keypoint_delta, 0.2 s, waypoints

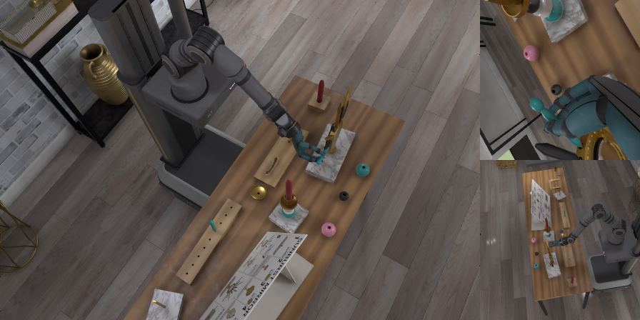R 148 1190 631, 88 -1 -48, -13 96 -26, 10, tips 12 26 106, 19 49 106, 3 49 105. Base. Camera 2103, -9 88 47, 99 10 0

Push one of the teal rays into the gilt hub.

R500501499500496502499505500t500498500i500503500m500503500 B500500500
